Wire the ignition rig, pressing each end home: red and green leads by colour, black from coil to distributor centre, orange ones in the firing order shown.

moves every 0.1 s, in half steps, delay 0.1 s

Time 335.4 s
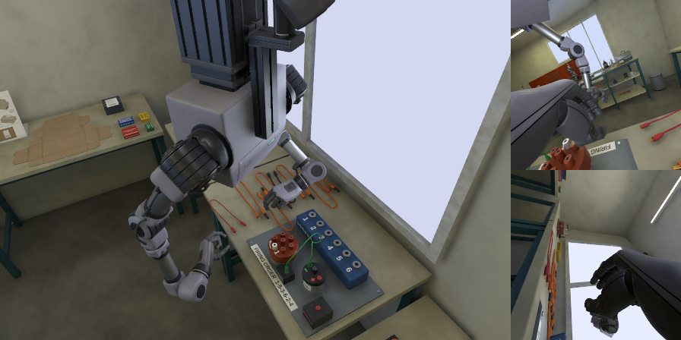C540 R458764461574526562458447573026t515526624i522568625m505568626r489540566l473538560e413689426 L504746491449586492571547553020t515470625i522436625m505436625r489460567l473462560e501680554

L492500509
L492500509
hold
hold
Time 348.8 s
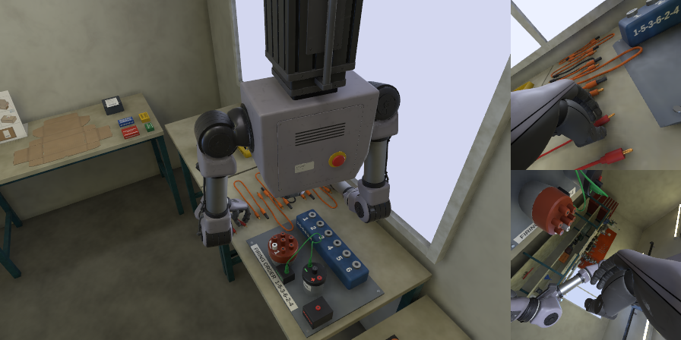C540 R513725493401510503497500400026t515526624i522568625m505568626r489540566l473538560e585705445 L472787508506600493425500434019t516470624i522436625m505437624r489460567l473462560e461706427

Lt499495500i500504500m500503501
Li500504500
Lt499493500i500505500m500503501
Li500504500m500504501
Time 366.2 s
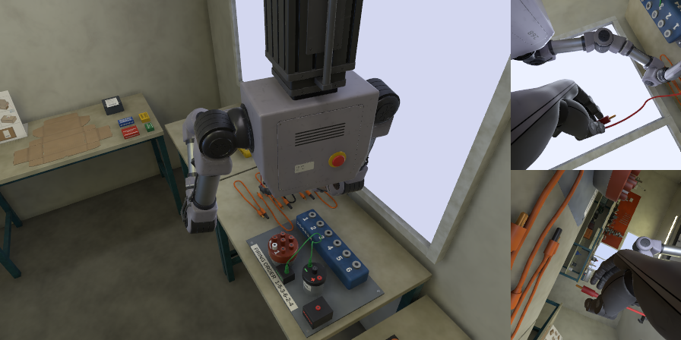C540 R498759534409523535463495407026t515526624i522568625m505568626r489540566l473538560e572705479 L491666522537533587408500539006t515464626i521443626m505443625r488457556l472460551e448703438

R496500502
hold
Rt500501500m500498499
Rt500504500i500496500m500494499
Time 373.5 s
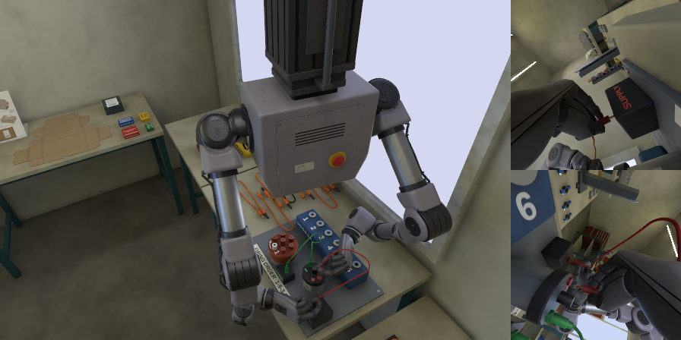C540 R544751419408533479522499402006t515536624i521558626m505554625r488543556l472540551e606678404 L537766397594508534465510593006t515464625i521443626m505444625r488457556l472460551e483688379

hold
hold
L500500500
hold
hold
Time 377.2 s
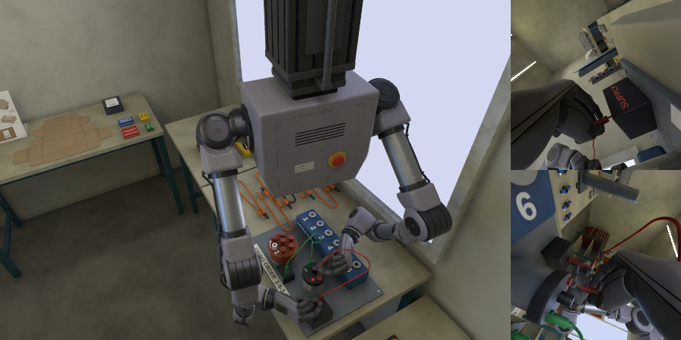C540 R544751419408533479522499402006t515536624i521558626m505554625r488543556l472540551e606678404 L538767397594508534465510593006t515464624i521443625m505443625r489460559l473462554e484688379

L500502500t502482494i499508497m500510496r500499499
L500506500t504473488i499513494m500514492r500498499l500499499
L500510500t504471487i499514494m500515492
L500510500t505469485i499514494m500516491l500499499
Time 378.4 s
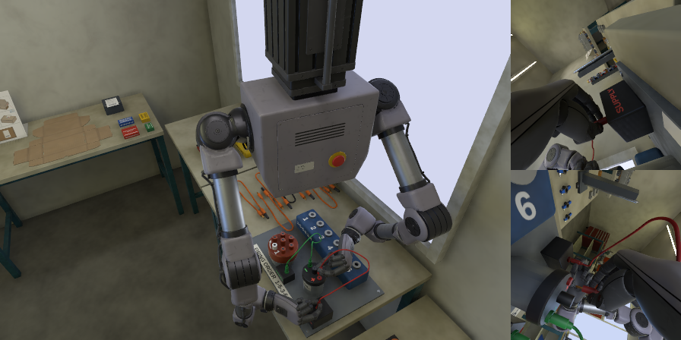C540 R544751419408533479522499402006t515536624i521558626m505554625r488543556l472540551e606678404 L538769397594508534465511593004t513463623i521444625m505443625r488457556l472460551e483690381

hold
hold
hold
hold
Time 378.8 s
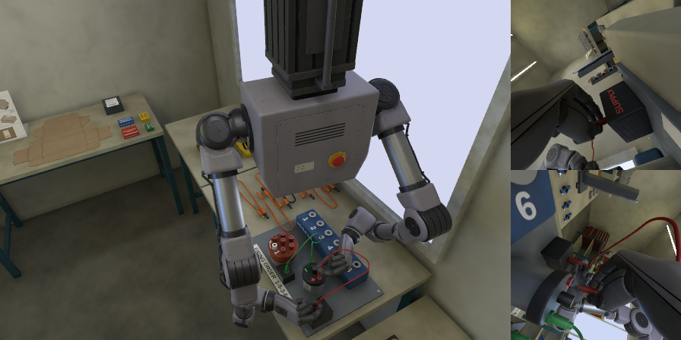C540 R544751419408533479522499402006t515536624i521558626m505554625r488543556l472540551e606678404 L537769397594508534465511593004t512463623i521444625m505442626r488457556l472460551e483690381

L502512504
hold
L502512504
hold
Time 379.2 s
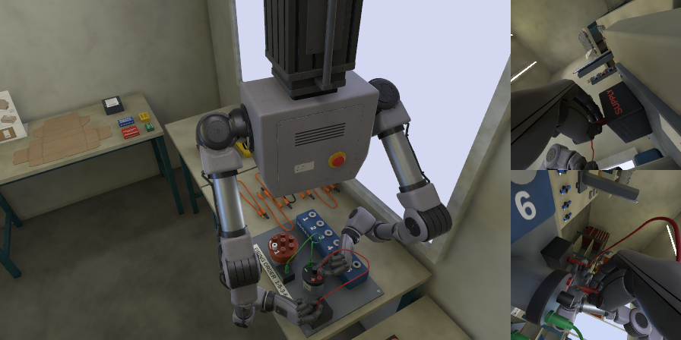C540 R544751419408533479522499402006t515536624i521558626m505554625r488543556l472540551e606678404 L537769397594508534465511593004t511462623i521445624m505442626r488457556l472460551e483690382

L502510504
L502510504
L502512504
hold
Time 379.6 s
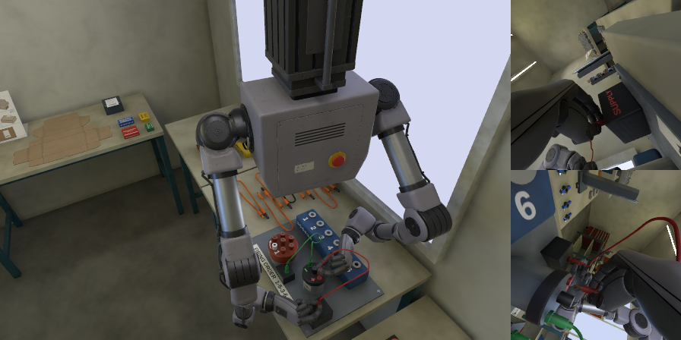C540 R544751419408533479522499402006t515536624i521558626m505554625r488543556l472540551e606678404 L537770397594508534465511593004t509462623i521445624m505442626r488457556l472460551e483690382

hold
L502500501500500500500t510472487m500517491
Lt505486495i500506497m500508496
Lt499500500i500499500m500500501
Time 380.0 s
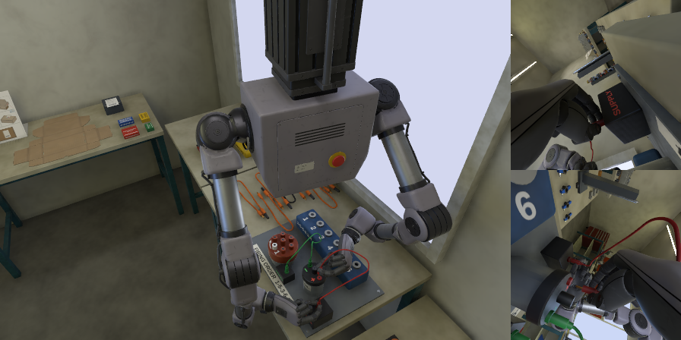C540 R544751419408533479522499402006t515536624i521558626m505554625r488543556l472540551e606678404 L537770397594508534465511593004t509462623i521445624m505442626r488457556l472460551e483691382

Lt499500500m500499500
L500500500t500500499i500499500
L493496496t501500499m500499499
L482492493t501501500i500499500
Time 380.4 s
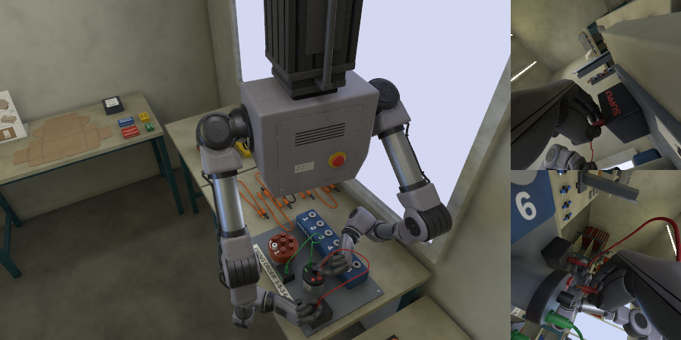C540 R544751419408533479522499402006t515536624i521558626m505554625r488543556l472540551e606678404 L537770397594508534465511593008t508465623i521443624m505440626r488457556l472460551e483691382

L477490490t501505500i500495500m500495499r500500501l500500501
L478492492t503506501i501493501r500502505l500501504
L491492498506500502500t505505501m500496500r500501505l501502505
L503490503510500503500i500497501r500501506l501502506
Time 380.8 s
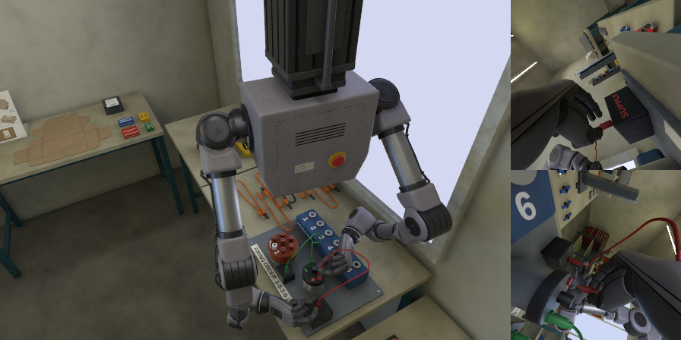C540 R544751419408533479522499402006t515536624i521558626m505554625r488543556l472540551e606678404 L533768395594508534465510593018t510469623i522438625m505436625r488459559l473461553e481689380

L510490506510500503500t503501501i500498500r500501505
L510492506510502503500i500499500l500500503
L509492505509502502500
L506494502506500502500t501500500r500500501l500500501
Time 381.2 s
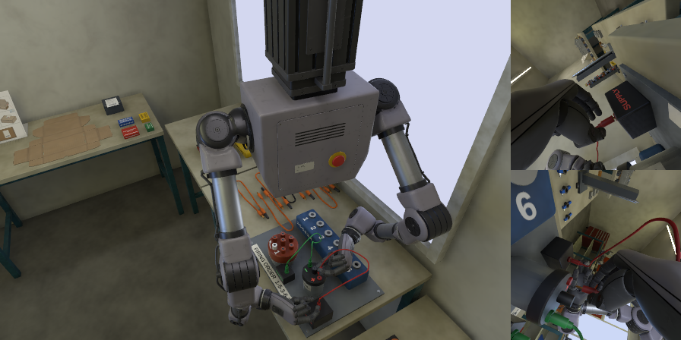C540 R544751419408533479522499402006t515536624i521558626m505554625r488543556l472540551e606678404 L535766396594508534466502594021t514471624i522435625m505435625r489460565l473462559e482687377

L503496503504500501500
hold
L500500500500500500500
hold
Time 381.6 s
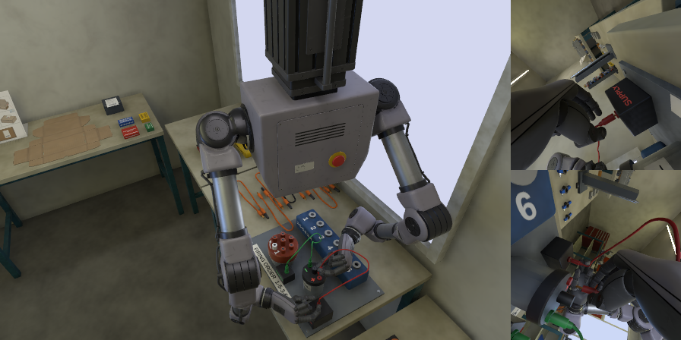C540 R544751419408533479522499402006t515536624i521558626m505554625r488543556l472540551e606678404 L535765396594508534466500594021t515471624i522435625m505435625r489460566l473462559e483685376

hold
L504502501
L510502503
L515502505
L513502503
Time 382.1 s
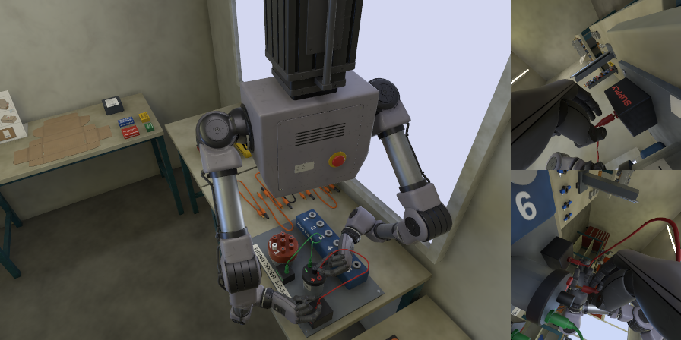C540 R544751419408533479522499402006t515536624i521558626m505554625r488543556l472540551e606678404 L536766397594508534466500594021t515471624i522435625m505435625r489460566l473462559e483686376

L509502502
hold
hold
Lt500498500i500501500m500502500
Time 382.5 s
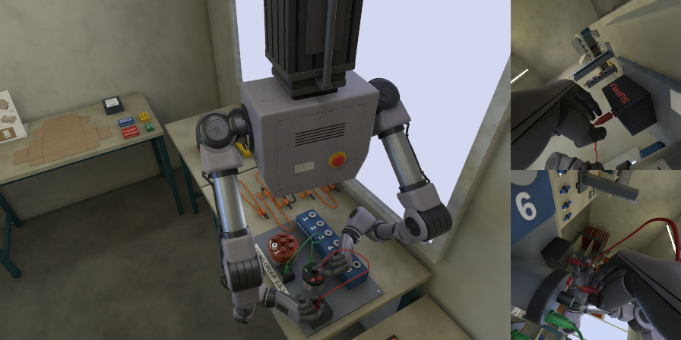C540 R544751419408533479522499402006t515536624i521558626m505554625r488543556l472540551e606678404 L538766397594508534465500594021t515471624i522435625m505435625r489460566l473462559e485686377

Lt500495500i500504500m500505500
Li500504500m500505500
Lt500495500i500505500m500505500
Lt500496500i500505500m500505500
Lt500496500i500505500m500505500
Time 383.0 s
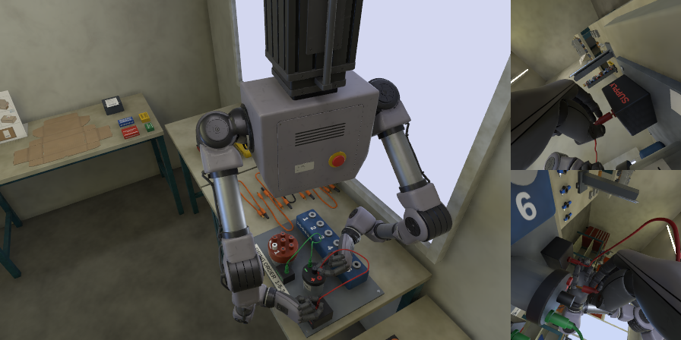C540 R544751419408533479522499402006t515536624i521558626m505554625r488543556l472540551e606678404 L538766397594508534466500594011t515466624i522440625m505440625r489460566l473462559e485686377

Lt500501500i500500499m500505500
Li500499500m500506500
Lt501492498i500505499m500503498
Lt501485495i499508498m500505496r500500497l500500498
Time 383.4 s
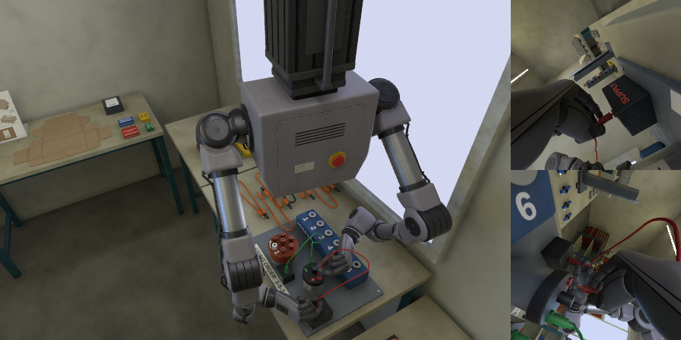C540 R544751419408533479522499402006t515536624i521558626m505554625r488543556l472540551e606678404 L538766397594508534466500594009t515467625i522441625m505446626r489460566l473462559e485686377

Lt501487496m500503497
Lt502487496m500504498r500500497l500500497
Lt502487496i499507498m500505498r500500497
Ll500500498
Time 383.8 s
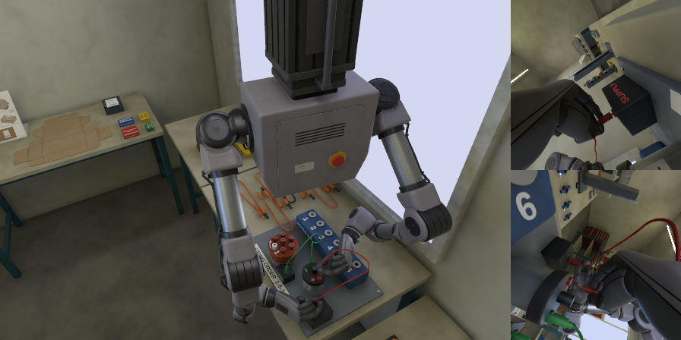C540 R544751419408533479522499402006t515536624i521558626m505554625r488543556l472540551e606678404 L538766397594508534466500594005t514464624i521443625m505445625r489460563l473462558e485686377

Lr500500497l500500498
Lr500499497l500500498
hold
Lt503484495i499509497m500506497r500499498l500499498
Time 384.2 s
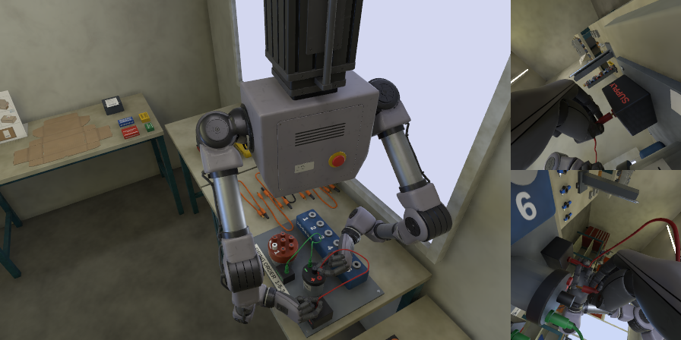C540 R544751419408533479522499402006t515536624i521558626m505554625r488543556l472540551e606678404 L538766397594508534466500594005t514464624i521443626m505446625r489460560l473462555e485686377

L500504500t504476490i499513495m500510494r500499498
L500508500t504472488i499515494m500512493
L500512500t505471487i499516494m500513493r500499499l500499499
Lt506467484i499518492m500515491l500499499
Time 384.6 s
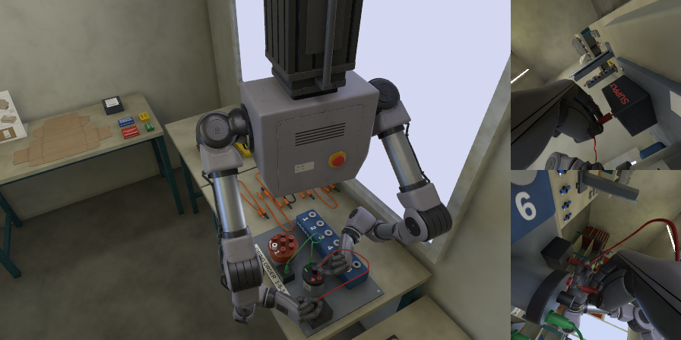C540 R544751419408533479522499402006t515536624i521558626m505554625r488543556l472540551e606678404 L538766397594508534465500594003t513463624i521443626m505446625r488458557l473461553e485686377

L500512503t508464481i498519491m500517490l500499499
Lt509462480i498520491m500518490l500499499
L499512504
hold
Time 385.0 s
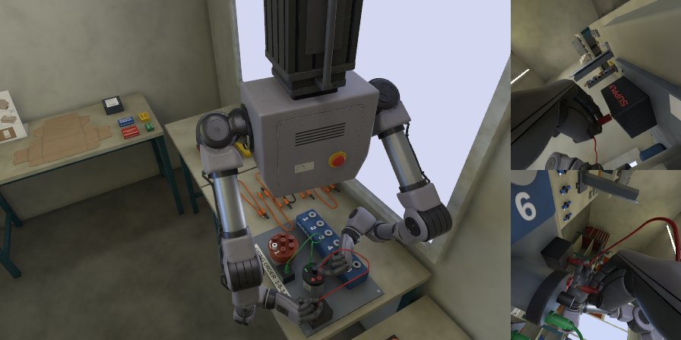C540 R544751419408533479522499402006t515536624i521558626m505554625r488543556l472540551e606678404 L538767397594508534465501594003t510462624i521444625m505446625r488457556l472460551e484687378

L499512504
hold
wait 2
L498510506
L498512506
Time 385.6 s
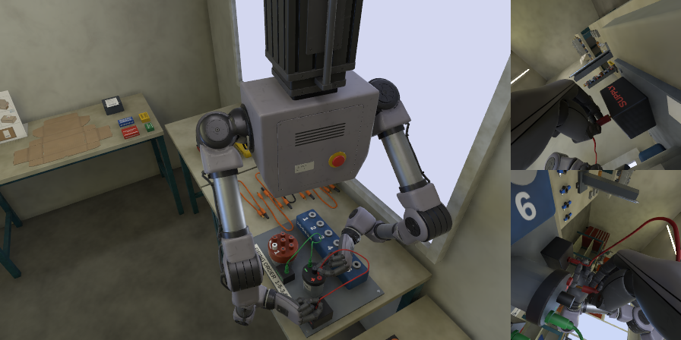C540 R544751419408533479522499402006t515536624i521558626m505554625r488543556l472540551e606678404 L538767397594508534466501594003t508462624i521444625m505445625r488457556l472460551e484687378

L496512507
hold
L498510506t511462480i498521490m500519489
hold
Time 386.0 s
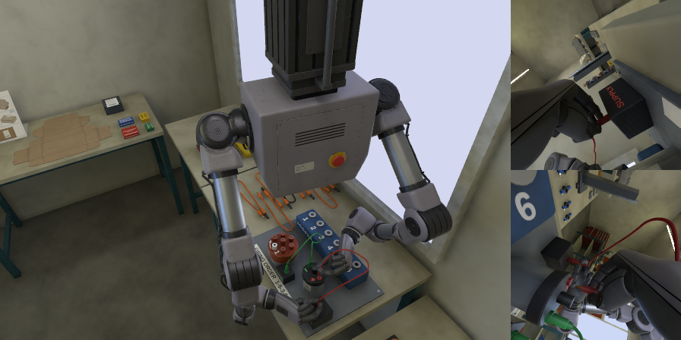C540 R544751419408533479522499402006t515536624i521558626m505554625r488543556l472540551e606678404 L538768397594508534466501594003t509462624i521444626m505445625r488457556l472460551e484688379

L499512504
hold
L498512506
hold
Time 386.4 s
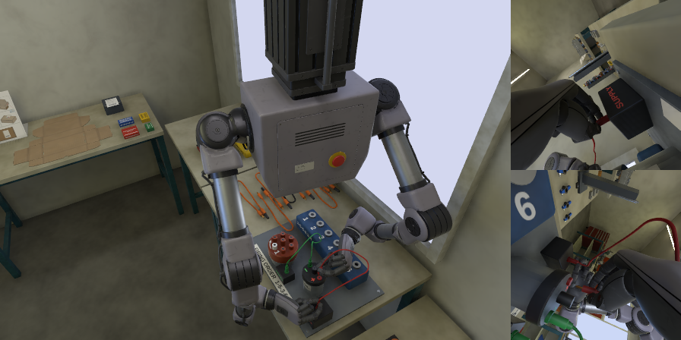C540 R544751419408533479522499402006t515536624i521558626m505554625r488543556l472540551e606678404 L538768397594507534465501594003t508462624i521444626m505445625r488457556l472460551e484688379

hold
R499500502501500493500
R499500502500500487500
R499500502500500484500
R499502502500500484500
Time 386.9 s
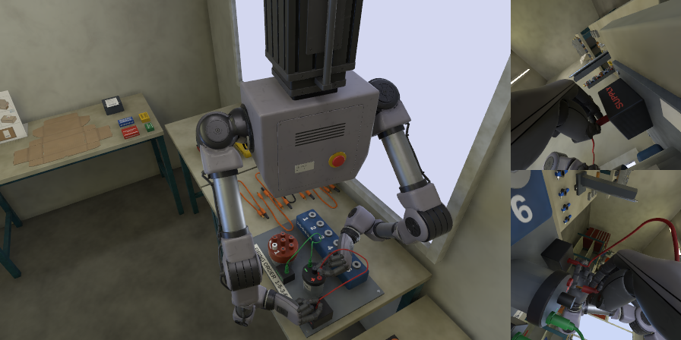C540 R544751419409537479522499402006t515536624i521558626m505554625r488543556l472540551e606677403 L538769397594507534465501594003t508462624i521444626m505445625r488457556l472460551e484688379

R497502503502500486500
R499500502500500487500
R499500502499500492500
hold
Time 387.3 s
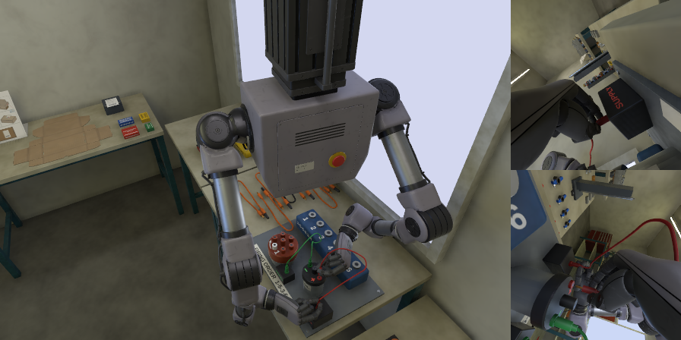C540 R544752419414546479521497402006t515536624i521558626m505554625r488543556l472540551e605676402 L538769397594507534466501594003t508462624i521444626m505445625r488457556l472460551e484688379

hold
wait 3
R499504502
R499506502
R499506502499500502500
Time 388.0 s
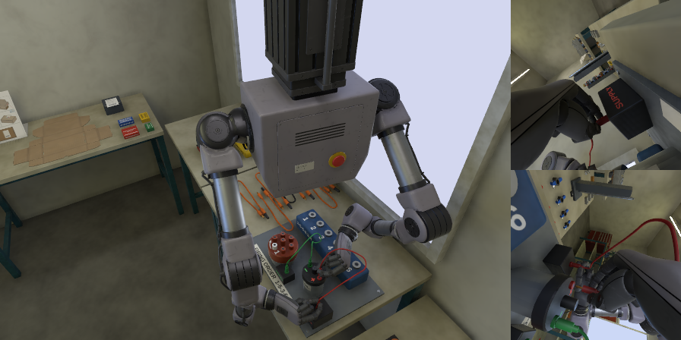C540 R544752419414547479522496402006t515536624i521558626m505554625r488543556l472540551e605676402 L538769397594507534466501594003t508462624i521444626m505445625r488457556l472460551e484688379

R500508503
R500508503
R502508501
R500510500
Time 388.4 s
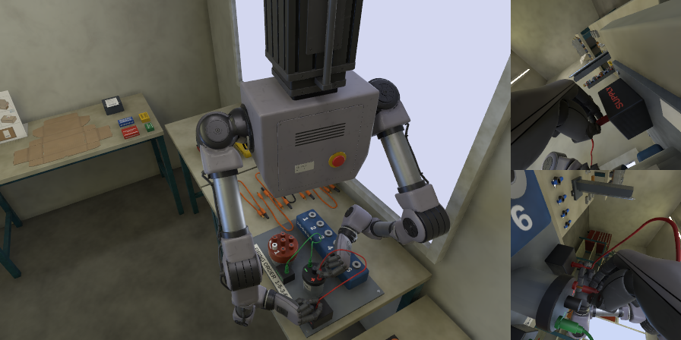C540 R544754419414546479522496402006t515536624i521558626m505554625r488543556l472540551e604677403 L538769397594507534466501594003t508462624i521444626m505445625r488457556l472460551e484688379

hold
hold
R500502503t502510497
Rt502511497i499493498m500495498
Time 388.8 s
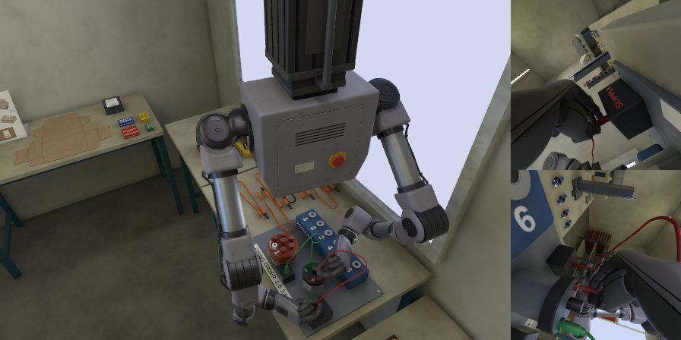C540 R544755419414546479522495402005t514536624i521558625m505554625r488543556l472540551e604678403 L538769397594507534465501594003t508462624i521444626m505445625r488457556l472460551e484688379

Rt502512497
R500506503t503521492i499488496m500491495r500500501l500500501
R500510503t505533484i499482492m500485491
R500512503t506537481i498479491m500482490
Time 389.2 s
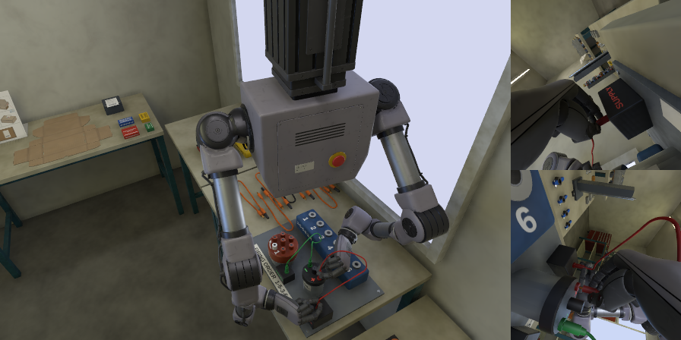C540 R544755419414546479522495402005t514537624i521558626m505554625r488543556l472540551e604678403 L538769397594507534465501594003t508462624i521444626m505445625r488457556l472460551e484688379

R499510502l500500499
R500512503m500484491
R500512503r500500499
R502514504m500484491
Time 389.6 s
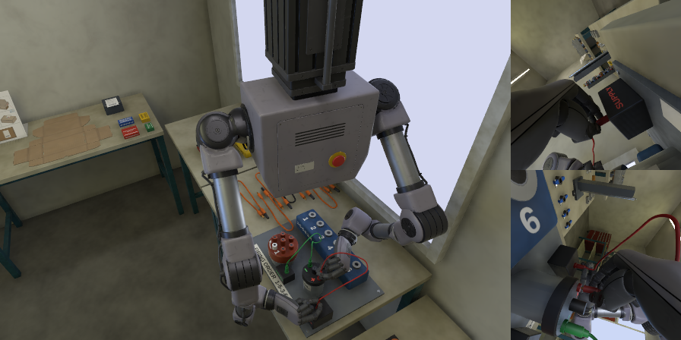C540 R544756419414546479522495402001t512539624i521558626m505552624r488543557l472540551e604679404 L538769397594507534465501594003t508462624i521444626m505445625r488457556l472460551e484688379

hold
R502514504
R502514504
R502514504
